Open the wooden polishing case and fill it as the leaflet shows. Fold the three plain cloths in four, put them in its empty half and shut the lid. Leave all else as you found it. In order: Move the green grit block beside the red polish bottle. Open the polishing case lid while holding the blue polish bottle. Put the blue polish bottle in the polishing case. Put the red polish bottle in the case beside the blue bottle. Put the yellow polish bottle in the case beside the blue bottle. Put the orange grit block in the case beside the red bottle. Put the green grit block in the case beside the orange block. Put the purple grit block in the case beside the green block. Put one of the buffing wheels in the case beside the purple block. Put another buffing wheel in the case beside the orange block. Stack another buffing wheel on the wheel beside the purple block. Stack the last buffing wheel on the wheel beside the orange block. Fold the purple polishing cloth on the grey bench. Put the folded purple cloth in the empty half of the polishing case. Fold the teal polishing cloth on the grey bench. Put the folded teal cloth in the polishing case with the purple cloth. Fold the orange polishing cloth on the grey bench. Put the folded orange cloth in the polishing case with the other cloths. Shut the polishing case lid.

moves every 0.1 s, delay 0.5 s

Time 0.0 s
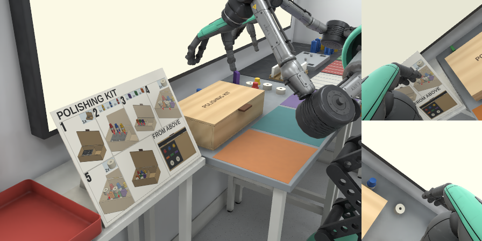C524 R560599643500600500418501557096t515488623i521606624m504606625r487607622l472604602e652589653 L522579519501600500581499442096t515512623i521394624m504394625r487393622l472396602e577586452

hold
B500503505
B499509517
B497518533
B495527549
B493535562
B492539572
B491541576
B491540576
B492538570
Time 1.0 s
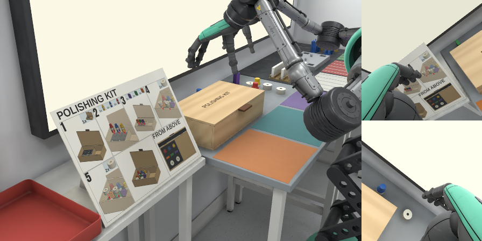C524 R547600625500600499413501549096t515488623i521606624m504606625r487607622l472604602e641589646 L522579498501600499587499450096t515512623i521394624m504394625r487393622l472396602e581585440

B494533561
B496526548
B497517532
B498507514
L501498505
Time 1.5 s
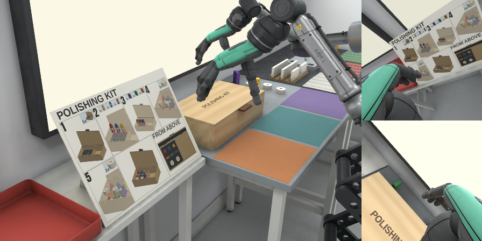C524 R523599572501600500403501526096t515488623i521606624m504606625r487607622l472604602e609589616 L530579442501600500596499474096t515512623i521394624m504394625r487393622l472396602e603586402

hold
hold
hold
R500499497
hold
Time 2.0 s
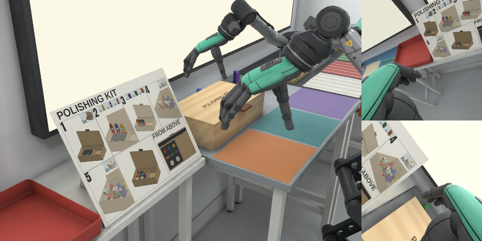C524 R519599555501600500402501518096t515488623i521606624m504606625r487607622l472604602e599589603 L536579427501600500598499481096t515512623i521394624m504394625r487393622l472396602e614586390

hold
hold
hold
hold
hold
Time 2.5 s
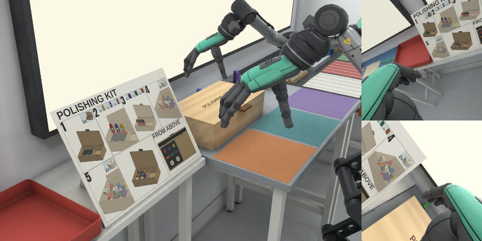C524 R519599555501600500402501518096t515488623i521606624m504606625r487607622l472604602e599589603 L536579427501600500598499481096t515512623i521394624m504394625r487393622l472396602e614586390

Ri501500500r500492501l500499501
Ri502500500m501500500r500462496l502480507
Rm502500500r502437471l505448499
Ri502500500m502500500r502445450l507437472
Rr502471453l505457453
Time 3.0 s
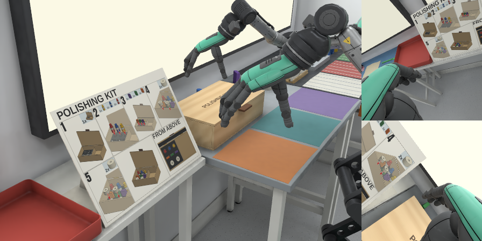C524 R519599556501600500402501518096t515488623i521606624m504606625r487607622l472604602e599589603 L536579427501600500598499481096t515512623i521394624m504394625r487393622l472396602e614586390

Rr501494474l502484460
Rl500499483
Rr501500498l501500497
R499501501501498500500t500502501i500499501m500498500r500501496l500501497
R496503504502495501500l500501497
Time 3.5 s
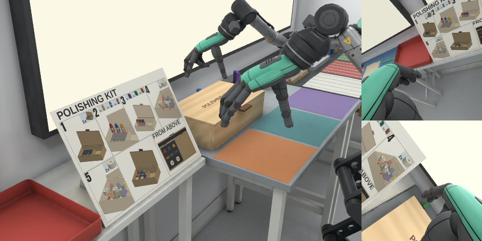C524 R519599556501600500402501518096t515488623i524605624m506606625r489540578l479539581e599589603 L536579427501600500598499481096t515512623i521394624m504394625r487393622l472396602e614586390

R493506507504491502500t500504501i500496501m500495500r500500497l500500497
R489509510505487503500t500504501i500499500m500499500
R487510512507484503500t500512503i500497501m500496501r500500498l501500498
R486511513507483503500t500503500i500503499m500498500r500500499l501500500
R487511512507482504500t500504500i500498499m500495500
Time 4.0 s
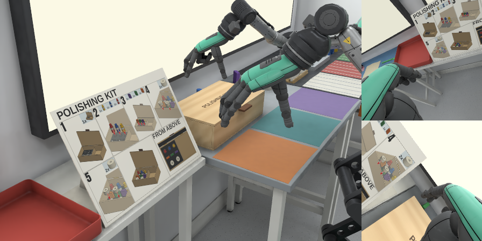C524 R518600557500600502401500514096t515490624i524603625m506605625r490541567l478539561e599589604 L536579427501600500598499481096t515512623i521394624m504394625r487393622l472396602e614586390

R487511513507483504500t500499499i500495499
R487511512507483504500t500502499i500494499m500492500
R487511513507483503500t500503500m500495500
R487511513506483503500t500509500i500494499m500491500
R486511513506483504500t500505500i500498500m500495500
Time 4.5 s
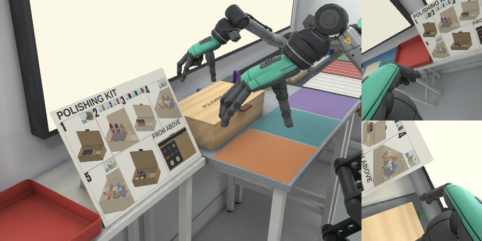C524 R512605562494599511401495489087t515497625i523598627m506600626r490540566l479539559e602590607 L536579427501600500598499481096t515512623i521394624m504394625r487393622l472396602e614586390

R486511513507483504500t500508500i500497500m500495500
R487511513507483504500t500503500i500497500m500495500
R488511513507483503500t499508500i500491500m500495500
R487512513507483503500t500503500i500496500m500495500
R487512512507483503500t500508500i500494500m500495500
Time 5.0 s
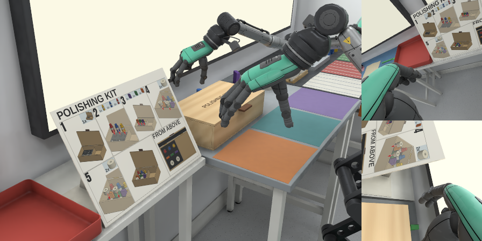C524 R504611569482596520410492456070t515504625i523589626m506589625r490540566l479539560e604591610 L536579427501600500598499481096t515512623i521394624m504394625r487393622l472396602e614586390

R487512512507483504500t500503500i500496500m500495500
R488513512505486503500t500503500m500495500
R488515510503491502500t500503500i500495500m500495500
R489518508t500504500m500495500
R490520507
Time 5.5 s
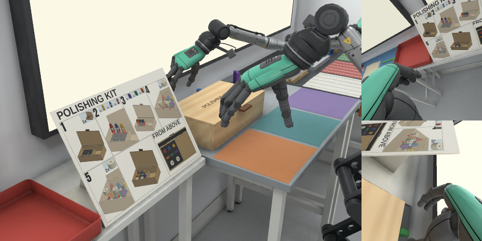C524 R497617576471592524427495431055t515512625i523582626m506582626r490540566l479539560e604591609 L536579427501600500598499481096t515512623i521394624m504394625r487393622l472396602e614586390

R491518507t500504499i500497499m500497499
R493514505t500509499i500495499m500495499r500500498l500500498
R495508504t500501500i501500500m501500500r500500501l500501500
R498504502r500500501l500500501
Rr500500501l500500501
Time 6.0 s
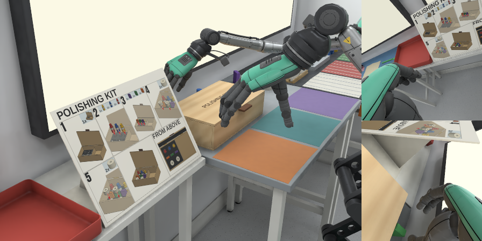C524 R491625580466591524435496424044t515517625i523576626m506576626r490540566l479539560e602593606 L536579427501600500598499481096t515512623i521394624m504394625r487393622l472396602e614586390

Ri500501500
hold
hold
R500502500
R499505501
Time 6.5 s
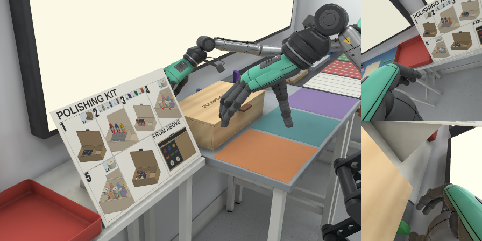C524 R489629582466591524435496424041t515519625i524575626m507575625r490540566l479539560e601593605 L536579427501600500598499481096t515512623i521394624m504394625r487393622l472396602e614586390

R497510502
R496512503i500499500
R496514503
R496513503
R496514503
R496513503t500501500m500499500
R496514504
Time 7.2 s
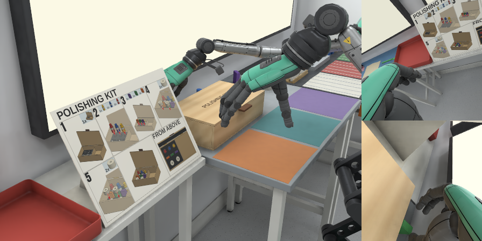C524 R488633583466591524435496424041t515519625i524575626m507575625r490540566l479539560e601594603 L536579427501600500598499481096t515512623i521394624m504394625r487393622l472396602e614586390

R495513503
R495513503
R496513503
R497510502
R498508502
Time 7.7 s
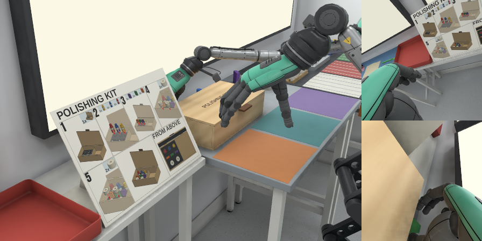C524 R486639584466591524435496424040t515519625i524574625m507574625r490540566l479539560e599596600 L536579427501600500598499481096t515512623i521394624m504394625r487393622l472396602e614586390

R499504501
hold
hold
Rt500503500i500497500m500497500
Rt500505500i500495500m500495500
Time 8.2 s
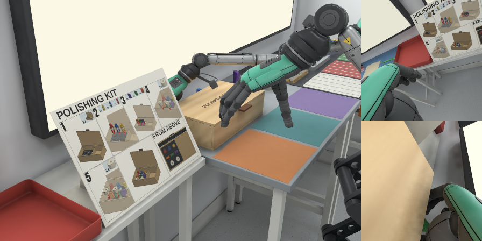C524 R484645585466591524435496424040t515519625i524574625m507574625r490540566l479539560e597596597 L536579427501600500598499481096t515512623i521394624m504394625r487393622l472396602e614586390

Rt500505500i500495500m500495500
Rt500505500i500494500m500495500
Rt500505500i500494500m500495500
Rt500505500i500494500m500495500
Rt500505500i500494500m500495500
Rt500505500i500494500m500495500
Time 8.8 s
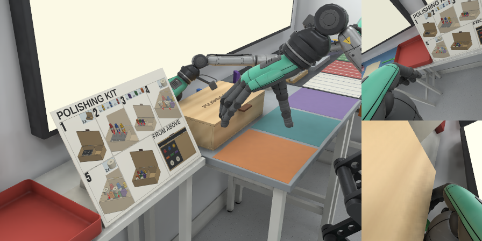C524 R484646586466591524435496424032t515523625i524570626m507570625r490540566l479539560e597596596 L536579427501600500598499481096t515512623i521394624m504394625r487393622l472396602e614586390

Rt500505500i500494500m500495500
Rt500505500i500494500m500495500
Rt500501500i500499500m500494500
Rt500506498i499497499m499498499
Rt501512496i498495498m499496498r500500497l500500498
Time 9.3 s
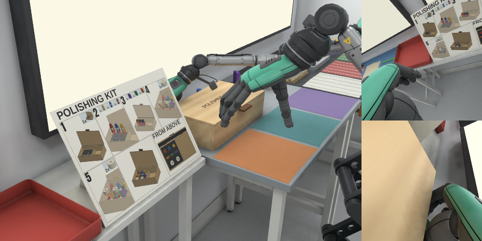C524 R484646586466591524435496424015t515531625i524561626m507562625r490540566l479539560e597596596 L536579427501600500598499481096t515512623i521394624m504394625r487393622l472396602e614586390

Rt501518494i498493497m499495496l501500497
Rt501516495r500500497
R500499500i499491497m500493497r500500497l501501497
Rr500500497
Rl500500498
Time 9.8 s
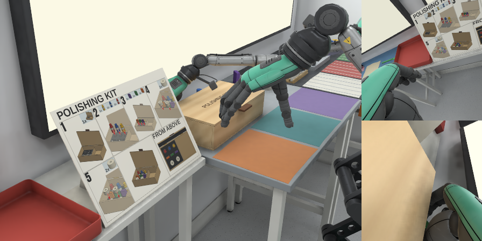C524 R484646586466591524435496424012t515532625i524559626m506559626r490540565l479539559e597596596 L536579427501600500598499481096t515512623i521394624m504394625r487393622l472396602e614586390

Rr500500497l500500498
hold
R501498499r500501497l500501498
R502495499
R503491498
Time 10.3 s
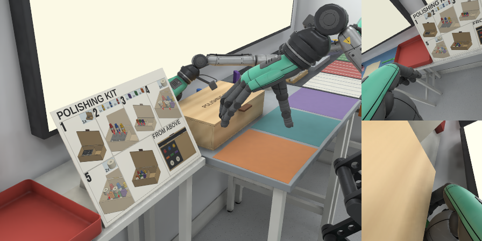C524 R484645586466591524435496424011t515533624i524558626m507559625r490540560l479540555e597596596 L536579427501600500598499481096t515512623i521394624m504394625r487393622l472396602e614586390

R504487497r499501498l500501498e503496510
R505484497
R505483497
R505481497r500502499
R504477497
R503473499
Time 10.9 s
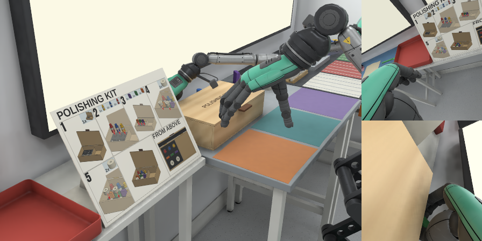C524 R485642585465591524435496424011t515533624i524558626m507559625r490541557l479541552e598596598 L536579427501600500598499481096t515512623i521394624m504394625r487393622l472396602e614586390

R502470499
R501469499
R501468499
R503469500
R505471502
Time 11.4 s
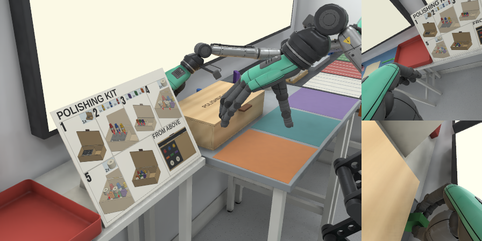C524 R487631583465591524435496424011t515533624i524558626m507559625r490543556l478541551e600593603 L536579427501600500598499481096t515512623i521394624m504394625r487393622l472396602e614586390

R512477508
R522484515
R530489522
R533492525
R530493523
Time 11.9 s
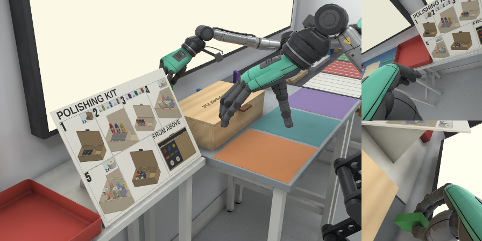C524 R488617583465591524435496424011t515533624i524558626m507559625r490543556l478541551e599588605 L536579427501600500598499481096t515512623i521394624m504394625r487393622l472396602e614586390

R525496518e522498521
R516497511
R507498505
R502500501
hold
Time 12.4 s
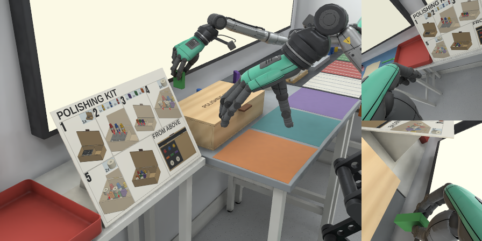C524 R503611594465590524435496424011t515533624i524558626m507559625r490543556l478541551e610589617 L536579428501600500598499481096t515512623i521394624m504394625r487393622l472396602e614586390

hold
R506500508500502500500
R514500517500504500500
R523500529500508500500
R529500536500510500500
R532500541500511500500
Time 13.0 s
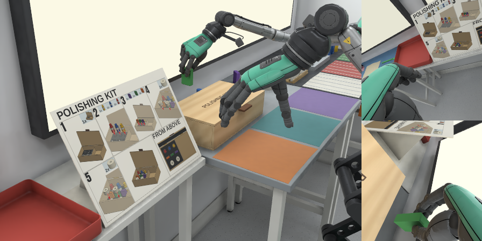C524 R505611596466591524435496424011t515533624i524558626m507559625r490543556l478541551e614589621 L536579427501600500598499481096t515512623i521394624m504394625r487393622l472396602e614586390

R533501541500511500500
R533501541500511500500t503515495
R532501541500511499500
R532501541500511499500
R532500541500511500500
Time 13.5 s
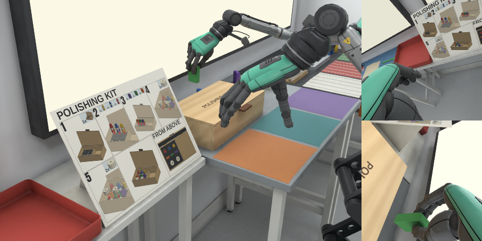C524 R517611610469591529426496433011t515533624i524558626m507559625r490543556l478541551e627588629 L536579427501600500598499481096t515512623i521394624m504394625r487393622l472396602e614586390

R533501540500511500500
R532502539500511500500
R529508535500511499500
R526514532500512500500
R523520527500513500500
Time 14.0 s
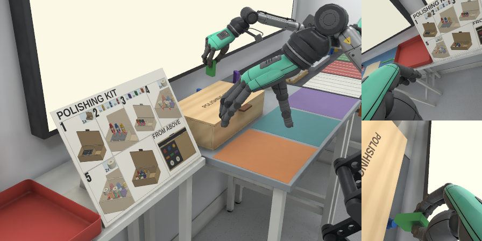C524 R531611628474591534416496447011t516533624i524559626m507559625r490543556l478541551e647582637 L536579427501600500598499481096t515512623i521394624m504394625r487393622l472396602e614586390

R523522526500513500500
R522523524500513500500
R521523524500512500500
R518523520500510501500
R514523516500507500500t501515496m499493497
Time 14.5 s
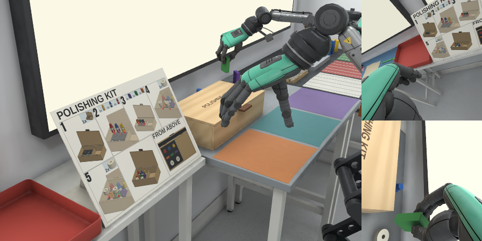C524 R548616648482591539406495467011t516533624i524559626m507559625r490543556l478541551e662572639 L536579427501600500598499481096t515512623i521394624m504394625r487393622l472396602e614586390

R508523509501504500500
R504523506
R503524503
R502522503
R502519503
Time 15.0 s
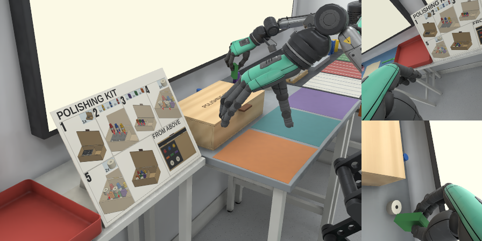C524 R557627658488591541401495484011t516533624i524559626m507559625r490543556l478541551e668566638 L536579427501600500598499481096t515512623i521394624m504394625r487393622l472396602e614585390

R501516502
R501512501
R500509500
R500508500
R500508500
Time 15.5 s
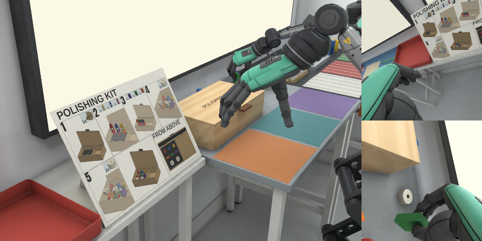C524 R559639661490590542401495486011t515533625i524558626m506559625r490543556l478541551e667568638 L536579427501600500598499481096t515512623i521394624m504394625r487393622l472396602e614585390

R500507500
R500504500
hold
hold
Rt501508498i499496499m500496499
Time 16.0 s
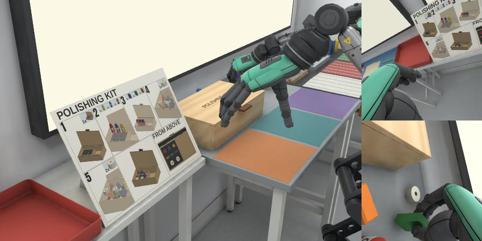C524 R559644661490590542401495486011t515533625i524558626m506559625r490543556l478541551e666570639 L536579427501600500598499481096t515512623i521394624m504394625r487393622l472396602e614585390

R500501500t501500500i500499500m500499500
Rt500499500i500501500m500501500
Rt500498500i500502500m500502500
Rt500498500i500503500m500503500
Rt500498500i500503500m500503500
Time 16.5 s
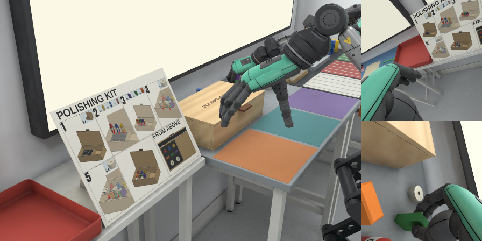C524 R559645661490590542401495486011t515533625i524558626m506559625r490543556l478541551e666571639 L536579427501600500598499481096t515512623i521394624m504394625r487393622l472396602e614585390

Rt500493500i500509500m500508500r500498504l500500502
Rt500493499i500510499m500509499l500499503
Ri500508499r500498507l501498506
Rm500503500r500499505
Rt500499500i500501500r500500504l500500503
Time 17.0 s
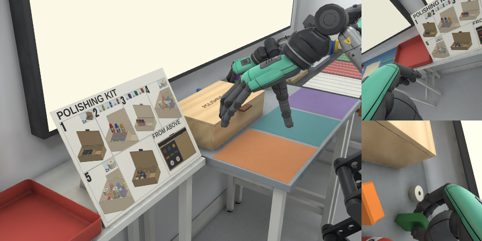C524 R559646661490590542401495486017t515530625i524561626m506562626r490543556l478541551e666571639 L536579427501600500598499481096t515512623i521394624m504394625r487393622l472396602e614586390

Rr500500502l500500502
Rr500500502l500500502
Rr500500502l501499502
hold
Rr500500501
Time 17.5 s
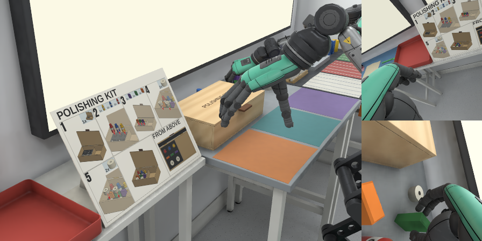C524 R559646661490590542401495486033t515523624i524571625m506571625r490540563l479539557e666571639 L536579427501600500598499481096t515512623i521394624m504394625r487393622l472396602e614585390

hold
R501499500m500501500
R501495500
R502490499t500499500i500501500
R503483498m500501500
R503478497t500498500i500502500m500501500
R500476495m500501500
R495476492m500501500
R487476488
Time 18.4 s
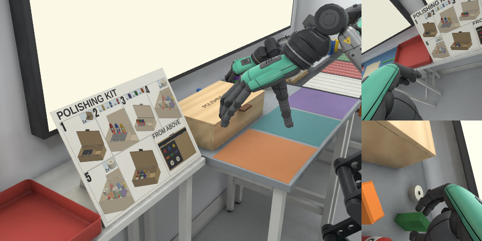C524 R559645661490590542401495486034t515522624i524571625m506572626r490540566l479539559e666570639 L536579427501600500598499481096t515512623i521394624m504394625r487393622l472396602e614585390

R481475485499500500500t500499500m500501500
R478476484
R478477484500499500500
R479483483500495500500
R480489483500490500500
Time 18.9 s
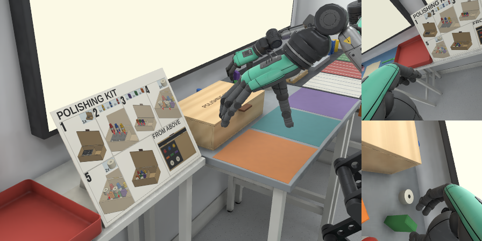C524 R559634658489590542401495486037t515521624i524573625m506573626r490540566l479539559e668567638 L536579427501600500598499481096t515512623i521394624m504394625r487393622l472396602e614585390

R482495483500485500500
R482498482500482501500e488510499
R482499482500481501500e487508499
R482499482500481500500
R483500483500481500500
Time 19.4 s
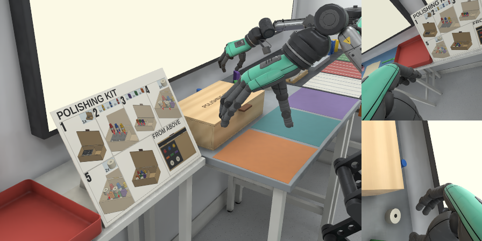C524 R548624650488591541402495482039t515520624i524573625m506574626r490540566l479539559e661575639 L536579427501600500598499481096t515512623i521394624m504394625r487393622l472396602e614585390

R482500483500481500500
R482500483500481500500
R482500483500481500500
R483501484500482500500
R483502485500484500500
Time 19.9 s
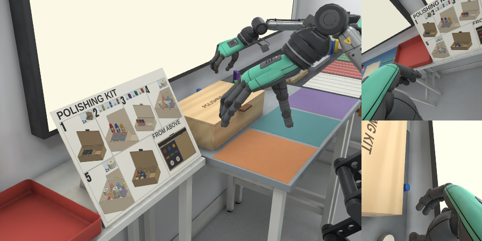C524 R539623641476591535412495453039t515520624i524573625m506574626r490540566l479539559e653580638 L536579427501600500598499481096t515512623i521394624m504394625r487393622l472396602e614586390

R483507487500489500500
R483511490
R486512493
R490508495
R495504498
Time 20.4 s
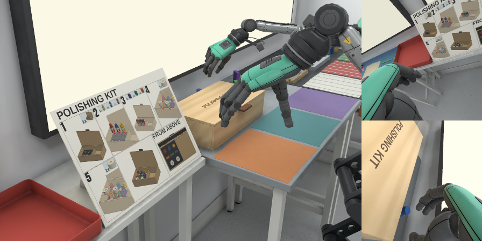C524 R529623632466591525431495428039t515520624i524573625m506574626r490540566l479539559e642587635 L536579427501600500598499481096t515512623i521394624m504394625r487393622l472396602e614586390

hold
hold
R501500500
R501500500500499500500
hold
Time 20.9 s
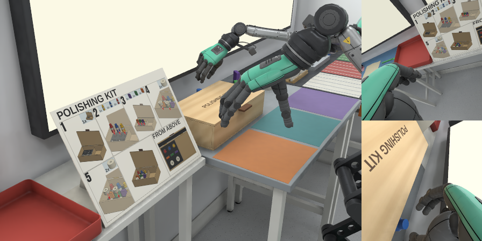C524 R522628628465591523437495423039t515520624i524573625m506574626r490540566l479539559e635591632 L536579427501600500598499481096t515512623i521394624m504394625r487393622l472396602e614586390

hold
hold
R499503501
R497506502
R496510503
R495513503
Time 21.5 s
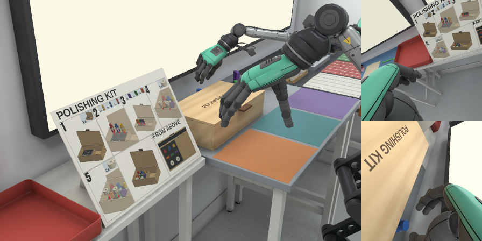C524 R522628628464591523437495422039t515520624i524573625m506574626r490540566l479539559e635591632 L536579427501600500598499481096t515512623i521394624m504394625r487393622l472396602e614586390

R495515503
R495514504
R496512503
R497511502
R498510502
R498509501
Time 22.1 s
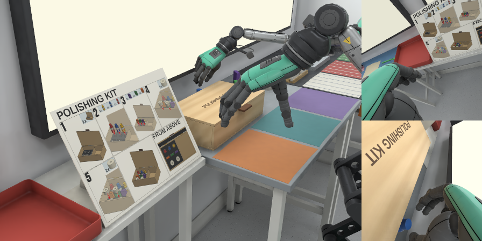C524 R521632629464591523437495422039t515520624i524573625m506574626r490540566l479539559e633593630 L536579427501600500598499481096t515512623i521394624m504394625r487393622l472396602e614586390

R498507501
R499505501
R500503501
hold
hold
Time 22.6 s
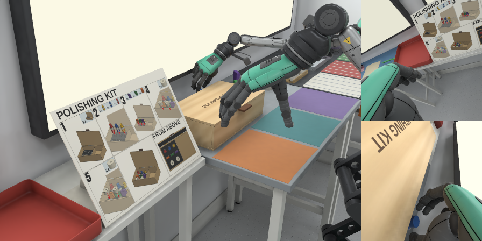C524 R519639631464591523437495422039t515520624i524573625m506574626r490540566l479539559e631595629 L536579427501600500598499481096t515512623i521394624m504394625r487393622l472396602e614586390

Rt500503500i500498500m500496499
Rt500505500i500496500m500494499
Ri500496500m500495500
Rt500504500i500496500m500496500
Rt500504500i500496500m500496500
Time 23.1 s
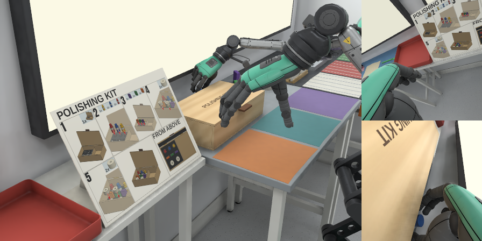C524 R518640631464591523437495422039t514520624i524573625m506574626r490540566l479539559e631595628 L536579427501600500598499481096t515512623i521394624m504394625r487393622l472396602e614586390

Rt500504500i500496500m500495500
Rt500504500i500496500m500495500
Rt500504500i500496500m500496500
Rt500504500i500496500m500495500
Rt500504500i500495500m500495500
Rt500499500i500495500m500501500
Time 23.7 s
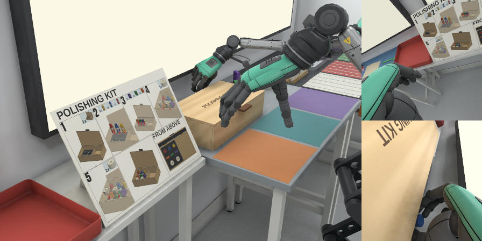C524 R518640631464591523437495422025t515526624i524567625m506566625r490540566l479539559e631595628 L536579427501600500598499481096t515512623i521394624m504394625r487393622l472396602e614586390

Rt500502500i499500500m500499500
R500500500t501508498i499498499m500497498r500500499
Rt502514496i499497498m500493497r500500497l500500497
Rt501512497m500494498l501500497
Ri499495499r500500497
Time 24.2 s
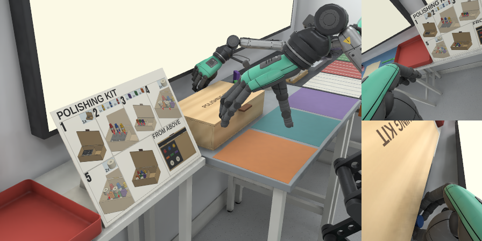C524 R518640631464591523437495422017t515530625i524562626m506561626r490540566l479539559e631595628 L536579427501600500598499481096t515512623i521394624m504394625r487393622l472396602e614586390

Ri499494499r500500497l501501497
Rm500494497
Rr500500497
Rr500500497l500500498
R501498500 L500500506500501500500t500497501i500502501m500501500r500501500l500501500
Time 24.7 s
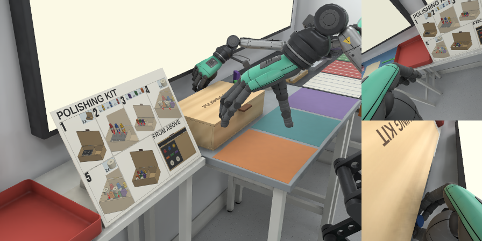C524 R518640631464591523437495422015t515531624i524562625m506561625r490540563l479539557e631595628 L536579427501600500598499481096t515512623i521394624m504394625r487393622l472396602e614586390

R501496499 L498501516500502501500t500492502i500504501m500502500
R502493499t501511497m499494498r500501498l500501498 L496501530501504503500t500499500i500501500m500501500r500503500l500502501
R503491498 L495502544502506504500t500491502i500505501m500505500r500503500
R504489498t501512496 L495503550502507504500t499500500i500502500m500502500r500502500l500500501e495477498
R504489497r499501499l500501499 L495504549502506504500t500497501i500503501m500501500r500503500l500502501e483494506
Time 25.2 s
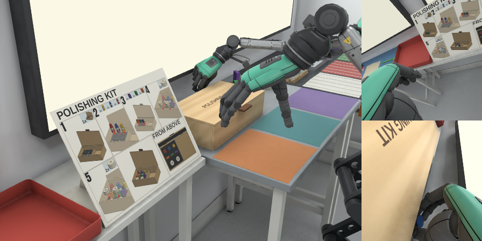C524 R518640631464591523437495422015t515531625i524561626m507561625r490540559l479540553e631595628 L536579428501600500598499481096t515512623i521394624m504394625r487393622l472396602e614585390

R504489497 L494503548502506504500t500500499i500502500m500503500r500503500l500501500e469515515
R503488497 L493503552503507505500t500499500m500501500r500504500l500503502
R504489497t500511497r500502499 L493504554502507505500t500492501i500505501m500503500r500505500l500502501
R503484499e504491504 L494503556502507505500t500498500i500503500m500504500
R503481500 L494503556502507505500t500495500m500502500r500505500l500503501
